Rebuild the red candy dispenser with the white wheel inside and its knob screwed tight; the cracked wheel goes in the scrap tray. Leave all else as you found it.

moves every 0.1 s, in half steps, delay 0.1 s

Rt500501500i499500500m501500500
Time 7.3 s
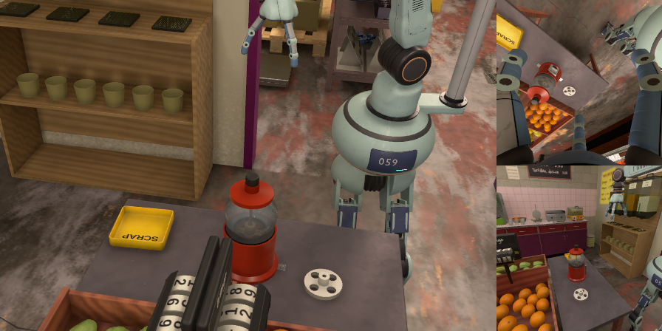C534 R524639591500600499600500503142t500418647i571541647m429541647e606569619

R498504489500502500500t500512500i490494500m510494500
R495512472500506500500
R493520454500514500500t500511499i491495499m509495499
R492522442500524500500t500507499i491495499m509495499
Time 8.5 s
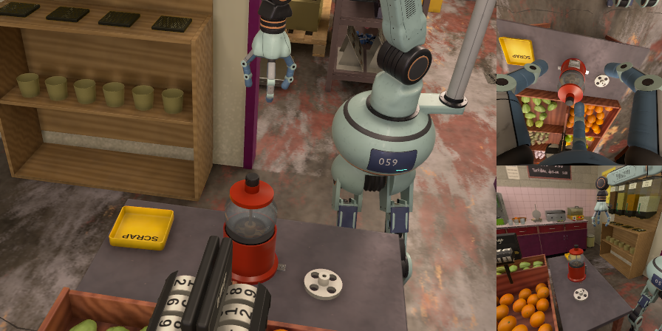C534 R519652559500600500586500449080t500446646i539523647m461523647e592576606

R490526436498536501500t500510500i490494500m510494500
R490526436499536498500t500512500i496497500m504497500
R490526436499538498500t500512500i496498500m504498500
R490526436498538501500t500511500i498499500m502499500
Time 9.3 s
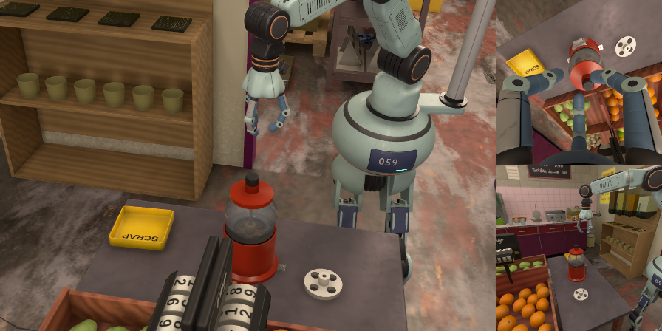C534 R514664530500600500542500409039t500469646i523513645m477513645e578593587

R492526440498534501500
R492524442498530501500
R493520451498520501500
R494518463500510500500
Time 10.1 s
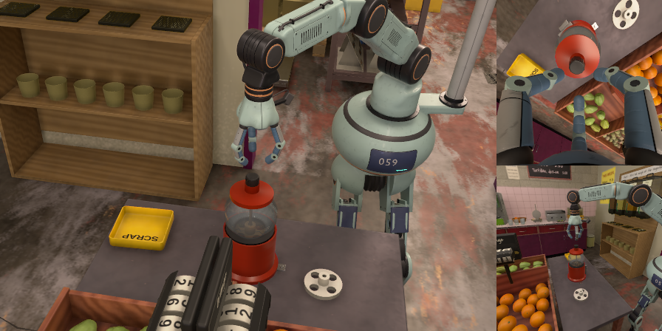C534 R511670514500600500520500402047t500468646i527515647m473515647e572607576

hold
R500500500500502500500
R500506500500516500500
R498512501500530500500
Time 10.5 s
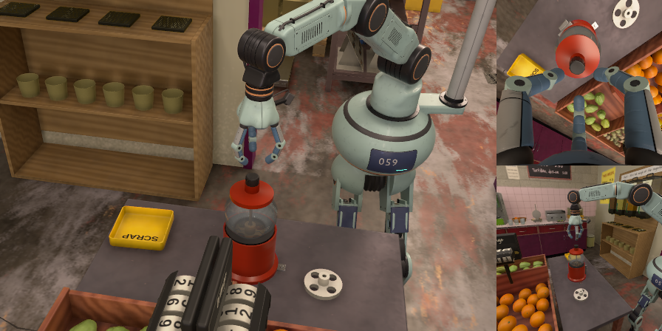C534 R511671515500600500515500401047t500468646i527515647m473515647e572606577

R497518502500536500500
R495524503500538500500
R495528503500538500500
R497528502500538500500
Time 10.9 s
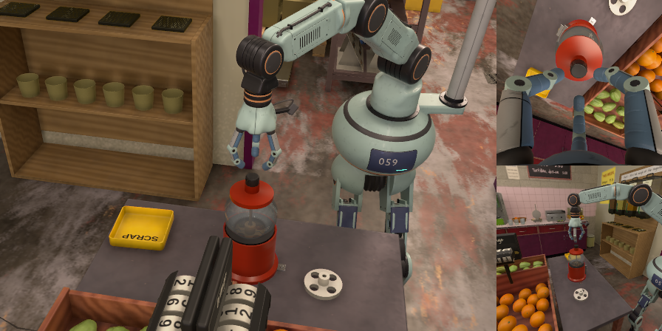C534 R510676515500600500487500401047t500468646i527515647m473515647e571607576

R498528501500538500500
R500524500500538500500
R500518500500538500500
R500512500498542501500
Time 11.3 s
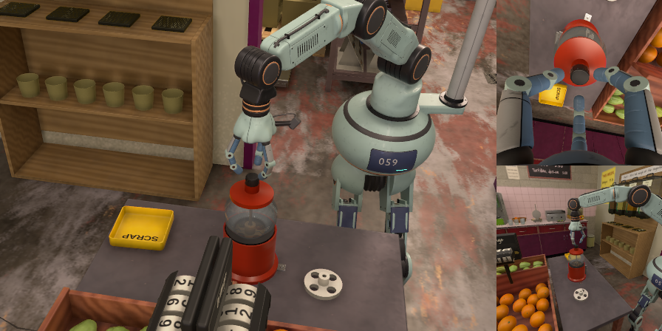C534 R510681515500600501458501409047t500468646i527515647m473515647e571608576

R500508500498564501500
R500504500500590500500
R500506500500604500500
R499506498498606501500
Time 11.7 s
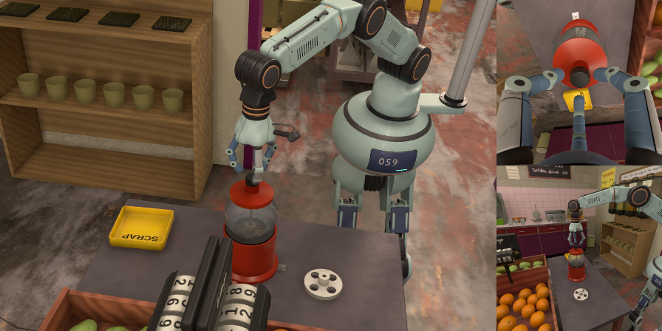C534 R510682515500600500419500441047t500468646i527515647m473515647e571608576

R500504500498608501500
R500502500500604500500
R500504500500606500500
R500506500500606500500
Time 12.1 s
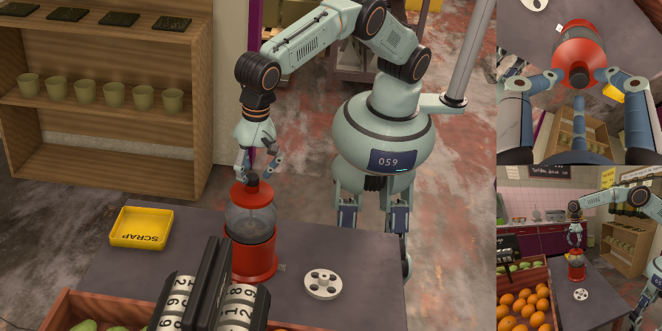C534 R510683515500600500404500528047t500468646i527515647m473515647e571608576

R500504500498606501500
R500504500498606501500
R500504500500606500500
R500504500500604500500
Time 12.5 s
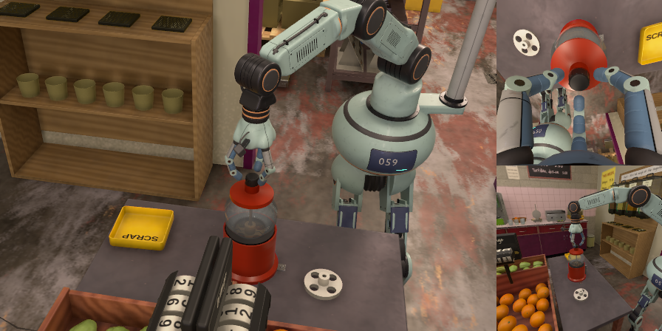C534 R510684515500600500453500588047t500468646i527515647m473515647e571608576

R500504500500606500500
R502504499500606500500
R500504500500606500500
R500504500500600500500
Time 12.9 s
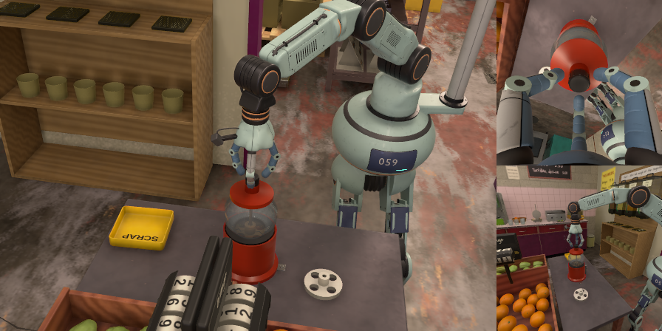C534 R510685515500600500531500595047t500468646i527515647m473515647e571608576

R500504500500562500500
hold
hold
R500500500501500502500
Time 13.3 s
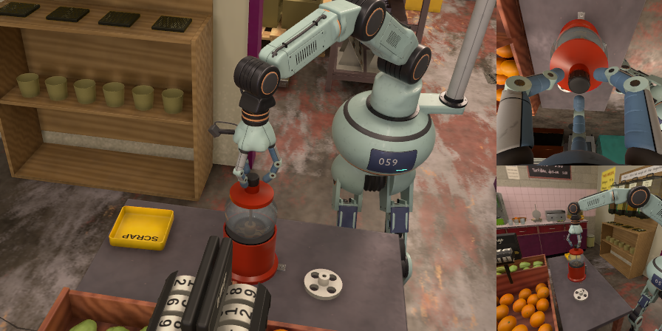C534 R510686515501600500555500583047t500468646i527515647m473515647e571609576

hold
hold
Rt500505500i495497500m505497500
hold
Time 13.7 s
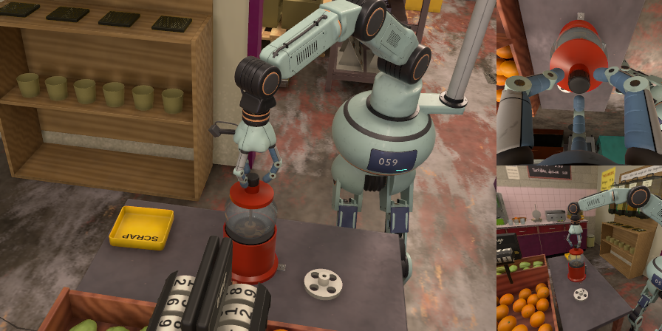C534 R510686515500600500555500583045t500469647i527515647m473515647e571609575

Rt500505500i495497500m505497500
Rt500505500i495497500m505497500
Rt500505500i495497500m505497500
Rt500505500i495497500m505497500
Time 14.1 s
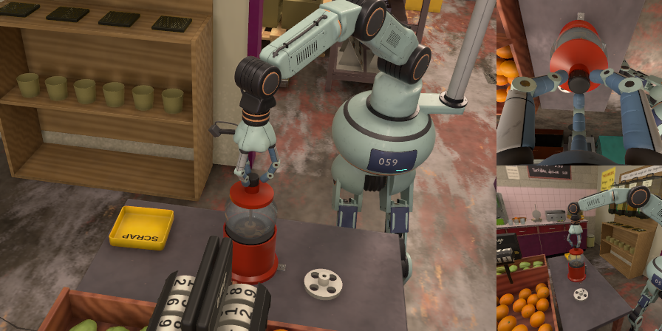C534 R510686515500600500555500583031t500476646i520511647m480511647e571609575

Rt500505500i495497500m505497500
Rt500501500i498499499m502499499
Rt500507497i489494495m511494495
R500500500t500514493i481489489m519489489
Rt500519490i475486484m525486484
R500500500500494500500
R500498500500486500500
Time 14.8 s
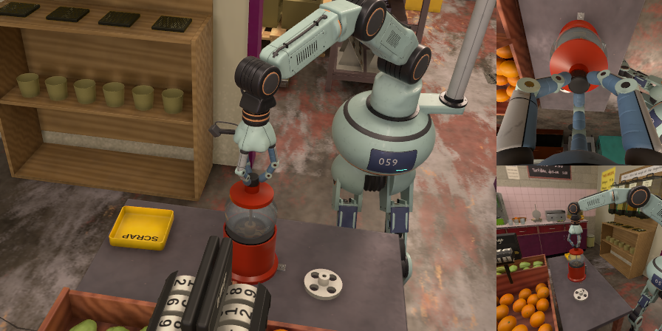C534 R510686515500600500555500584024t500479646i518510646m482510646e571608575

R500498500500476500500
R500500500500464500500
R500498500499440498500
R500498500499418498500
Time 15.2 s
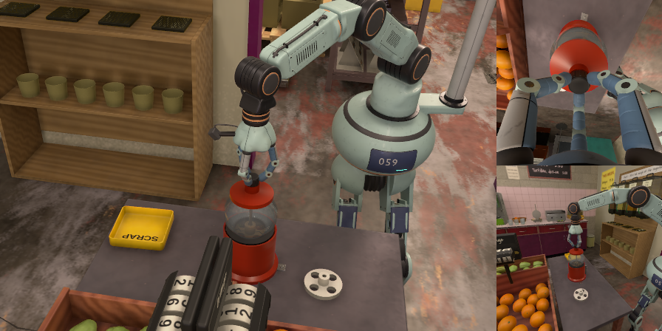C534 R510686515500600500534500594024t500480646i517510646m482510646e571609576

R500498500500402500500
R500498500500394500500
R500498500500392500500
R500498500500390500500
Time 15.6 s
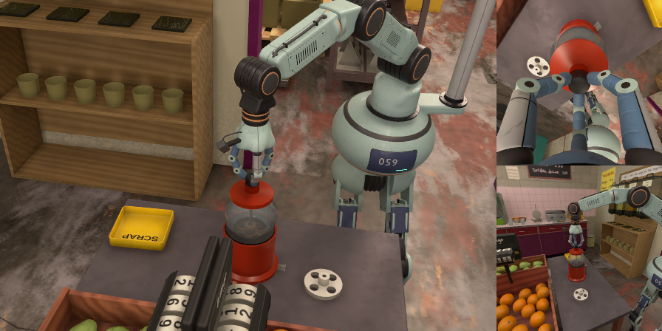C534 R510686515500600500462500592024t500480646i517510646m482510646e571608576

R500498500500390500500
R500498500500390500500
R500498500500390500500
R500498500502390499500
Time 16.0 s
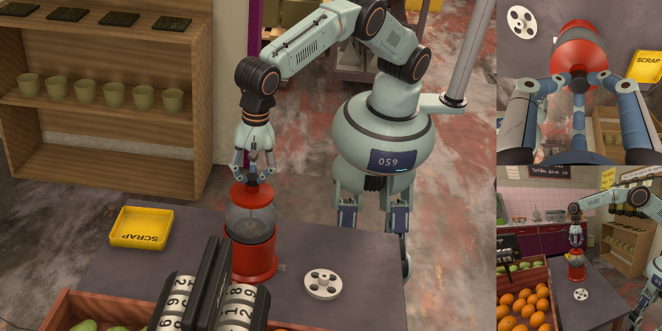C534 R510686515500600500410500544024t500480646i517510646m482510646e571608576

R500498500502392499500
R500498500500392500500
R501498502500392500500
R500498500500390500500i477485486
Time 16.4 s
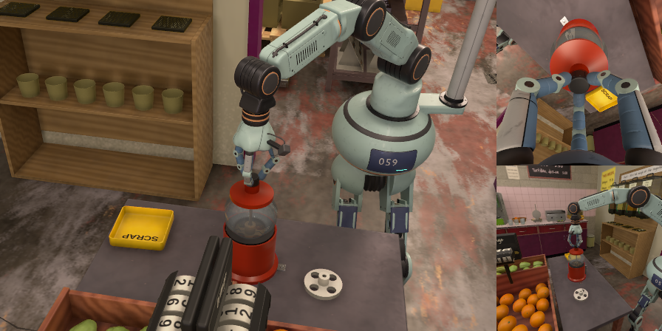C534 R510686515500600500411500455024t500479646i517510646m482510646e571608576

R500498500502390499500
R500498500502392499500
R500498500500390500500
R501498502500390500500
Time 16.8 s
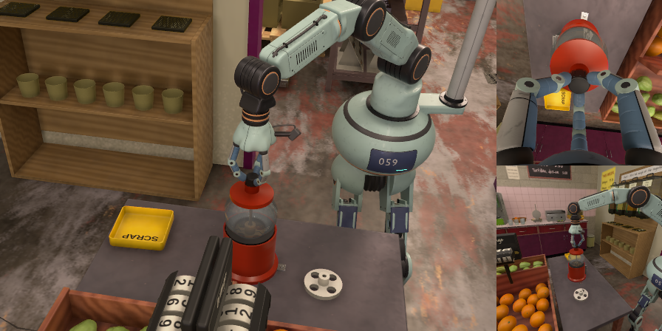C534 R510686515500600500473500404024t500479646i518510646m482510646e571608576

R501498502500390500500
R500498500502390499500
R500498500502390499500
R500498500500392500500
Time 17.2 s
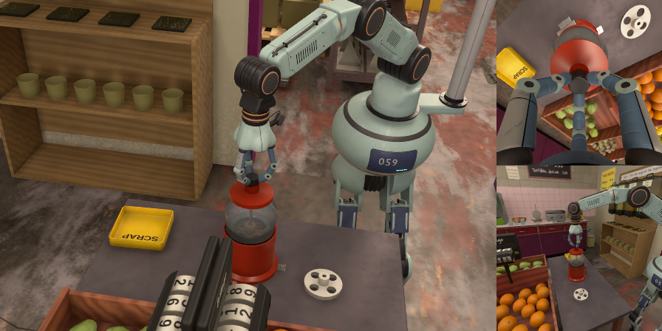C534 R510686515501600500553500415024t500479646i518510646m483510646e571609575

R500498500500392500500
R500498500500390500500
R500496500500392500500
R498496501500390500500
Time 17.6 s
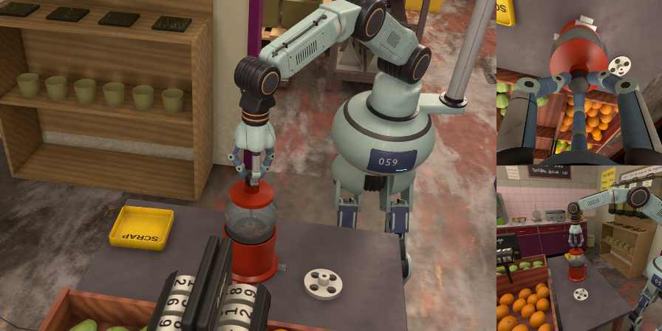C534 R510686515500600500598500481024t500479646i518510646m483510646e571609575

R500496500500390500500
R500496500500398500500
R500496500500438500500
R500496500500476500500
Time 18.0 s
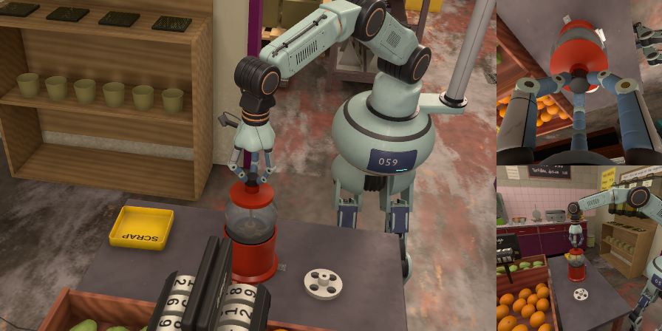C534 R510686515500600500584499554024t500479646i518510647m483510646e571609575

hold
hold
R500496500498508501500t500513494i482489490m518490490
R500498500498514501500t500505498i493496497m507496497
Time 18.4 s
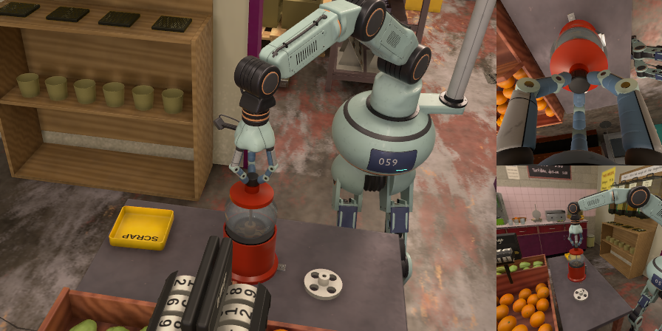C534 R510686515500600500582500557024t500480646i518510647m483510646e571608576

R500498500500524500500t500499500i501501500m499500500
R500498500500538500500t500497500i502502500m497501500
R500500500500560500500t500496500i503502500m497502500
R500500500500582500500
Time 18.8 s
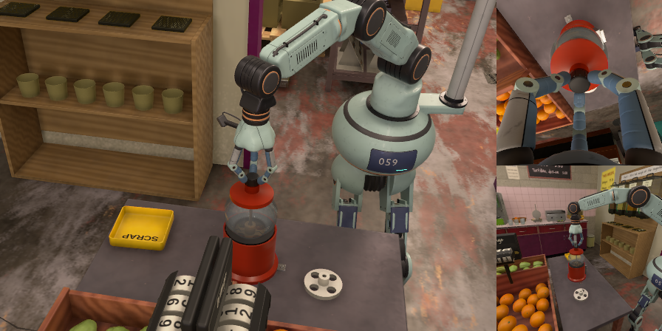C534 R510685515500600500593500536030t500477646i520511647m481512647e571608576

R500502500500598500500t500499500i503502500m497501500
R500502500500606500500t500499500
R501500502500608500500m498501500
R500500500500608500500
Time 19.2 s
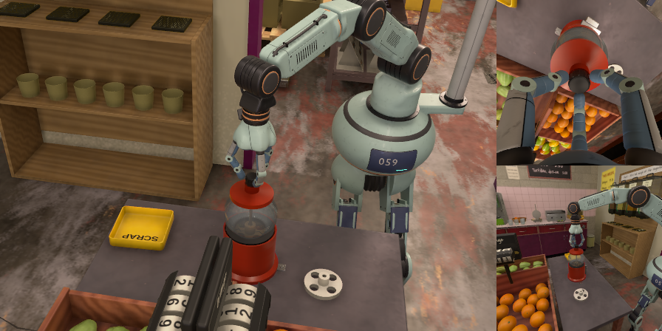C534 R510685515500600500593500463035t500475646i523513647m478513647e571608576

R500500500500612500500
R500500500500610500500t500499501
R500500500500610500500
R500500500500612500500
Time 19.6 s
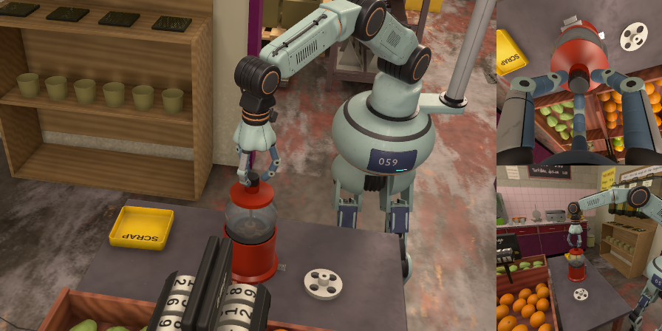C534 R510685515500600500536500407037t500474646i523513647m477513647e571608575

R500500500500612500500
R500500500500610500500
R500500500500608500500
R500500500498608501500
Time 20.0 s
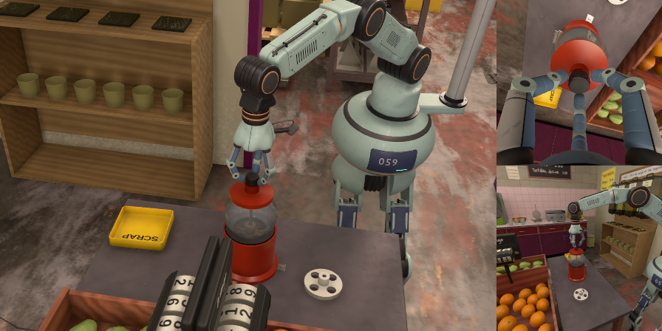C534 R510685515501600500455500411037t500473647i524513647m477513647e571609575

R500500500499610503500
R500500500500610500500
R500500500500610500500
R498500501500610500500
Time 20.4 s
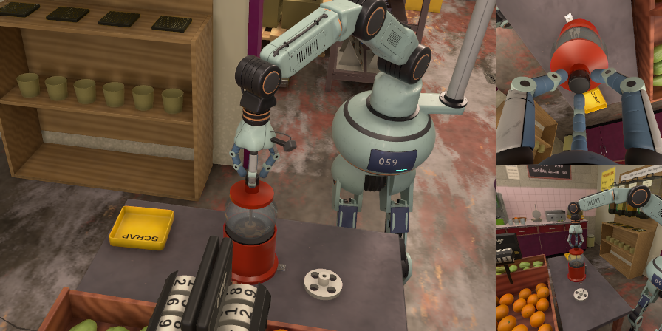C534 R510685515500600500407500463037t500473647i524513647m477513647e571608576

R500500500500610500500
R500500500498610501500
R500500500498610501500
R500500500500612500500
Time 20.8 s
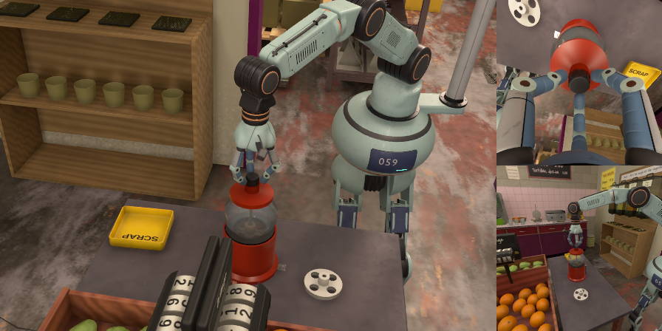C534 R510685515500600500415500553037t500473647i524513647m477513647e571608576

R500500500500610500500
R500500500500610500500
R500498500500610500500
R500500500500610500500
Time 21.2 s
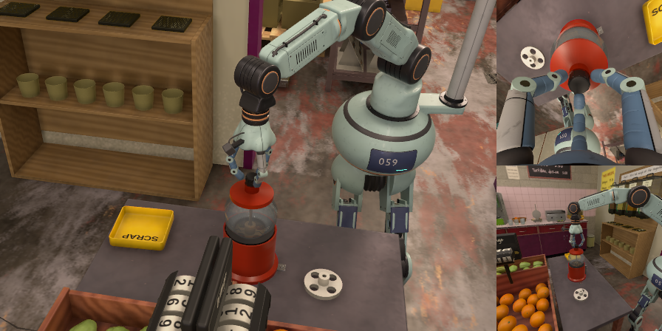C534 R510685515501600500481500598037t500473647i524513647m477513647e571608576

R500500500501610502500
R500500500501602502500
R502500499500564500500
R500500500500524500500
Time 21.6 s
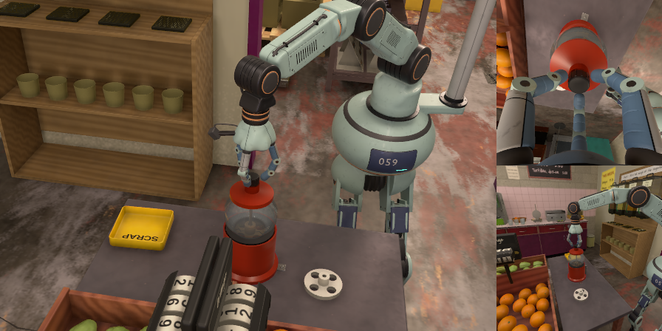C534 R510685515500600500554500584037t500473647i524513647m477513647e571608575

hold
hold
R500500500500494500500t500506500i495497500m505497500
R500502500500486500500
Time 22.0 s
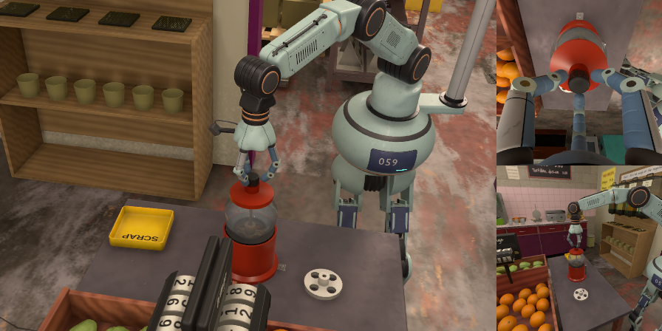C534 R510685515500600500558500582037t500473647i523513647m477513647e571609575

R500502500500476500500t500506500i495497500
R502500499500464500500t500501500i495497500m505497500
R500500500500440500500t500502499i498499499m502499499
R500500500500418500500t500507497i492495496m508496496
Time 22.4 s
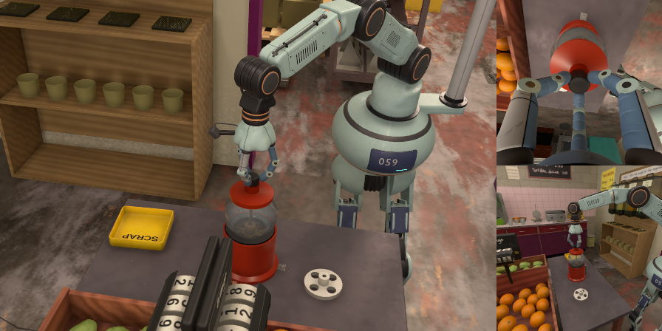C534 R510685515500600500537500593028t500478647i519511648m481511648e571608575

R500500500500402500500t500512495i486492493m514493493
R500500500500392500500t500515494i483490491m517490491
R500500500500392500500t500514494
R501500502502390499500
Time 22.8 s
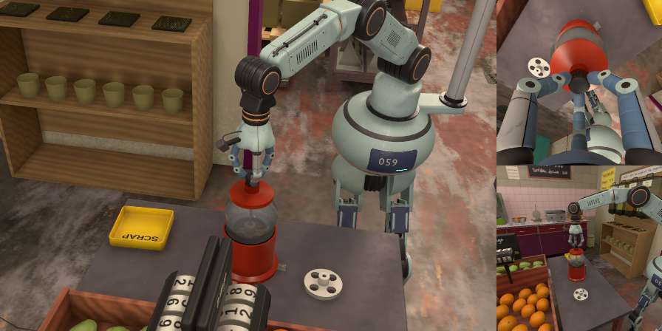C534 R510686515500600500464500593025t500479647i518511647m482510646e571608576

R501500502502390499500
R500500500499390498500
R500498500499390498500
R500498500500390500500
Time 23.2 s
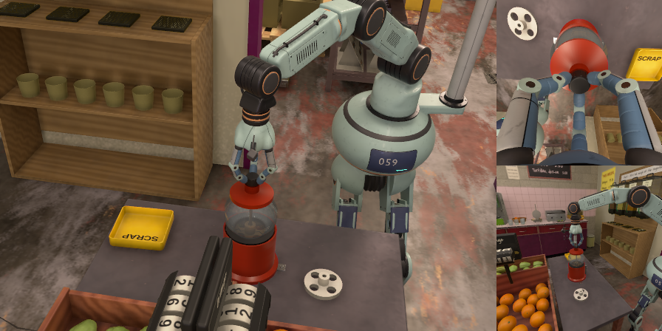C534 R510686515500600500407500536025t500479647i518511647m482510646e571608576

R500500500500390500500
R501500502500392500500
R500500500502390499500
R500500500502388499500
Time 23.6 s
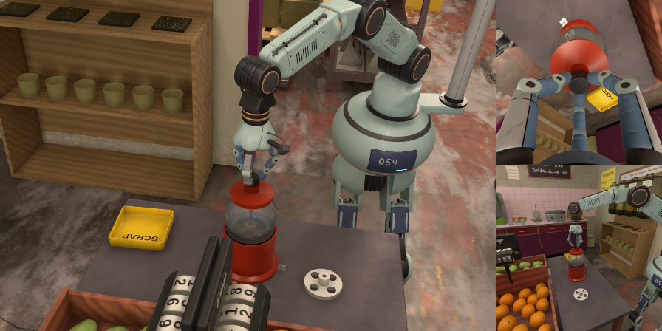C534 R510685515500600499410500456025t500480647i518511647m482510646e571608576

R500498500500390500500i484489491
R501498502500390500500
R500500500500390500500
R500500500500390500500
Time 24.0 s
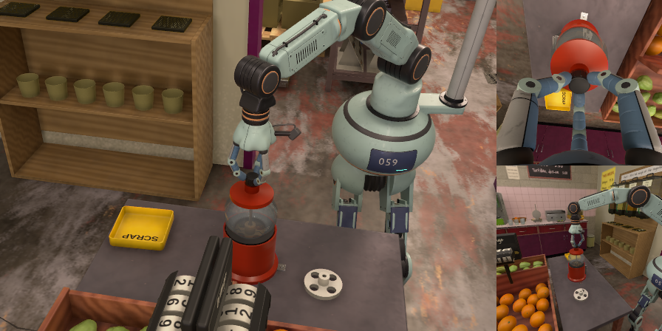C534 R510685515500600500472500404025t500479647i518511647m482510646e571608576

R500498500500390500500
R500498500500392500500
R500500500500390500500
R500498500500390500500
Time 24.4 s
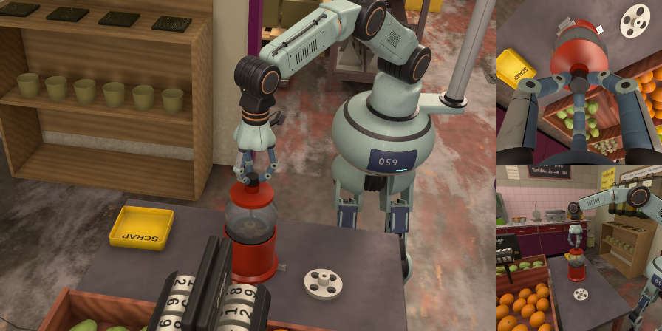C534 R510685515500600500542499409025t500479647i518510647m482510646e571608576

R500498500501388502500
R500498500501390502500
R500498500500390500500
R500496500500390500500
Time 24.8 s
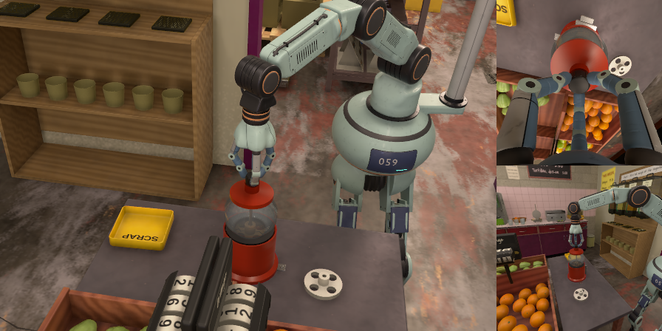C534 R510685515500600500598500480025t500479647i518510647m482510646e571608576

R500496500500390500500
R500496500500396500500
R500496500500436500500
R500496500500478500500i485488491
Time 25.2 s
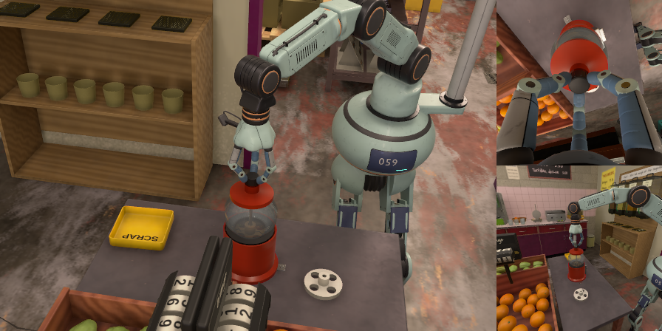C534 R510685515500600500584500554025t500479647i518510647m482510646e571608576

hold
hold
R500498500500506500500t500507497i492494496m508495496
R501498502500514500500t500501500i499500500m500499500
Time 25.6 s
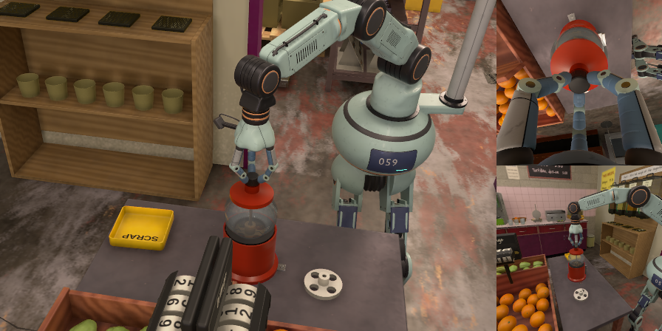C534 R510685515500600500582500557025t500479647i518510647m482511646e571608576

R501500502500524500500t500498500i502501500m498501500
R500500500500536500500t500496500i503503500m496502500
R500502500500560500500t500495499i504503499m496502499
R500502500500582500500m496502500
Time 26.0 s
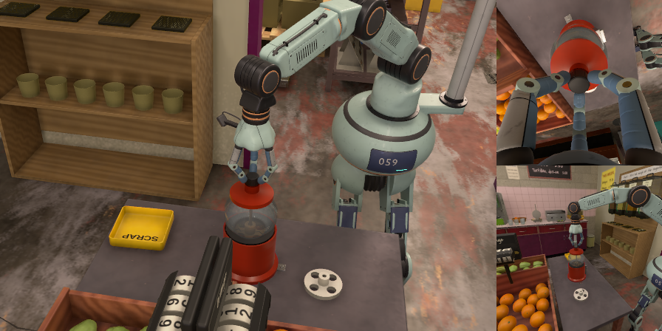C534 R510685515500600500593500536031t500476647i521512647m480512647e571608576

R500500500500598500500t500498500i502501500m498501500
R502500499500608500500
R503500501500610500500
R500500500500610500500
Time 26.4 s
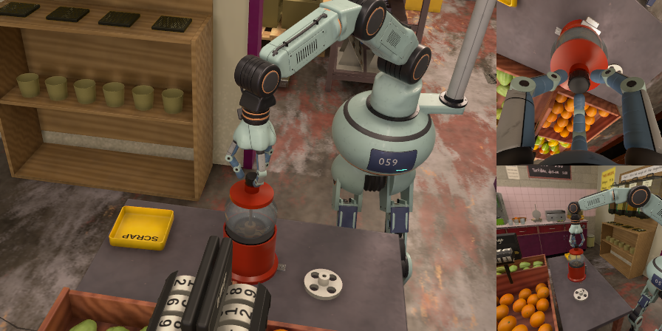C534 R510685515500600500593500463037t500473647i523513647m477513646e571608576

R498500501500610500500
R500500500500610500500
R500500500500612500500
R500500500500612500500
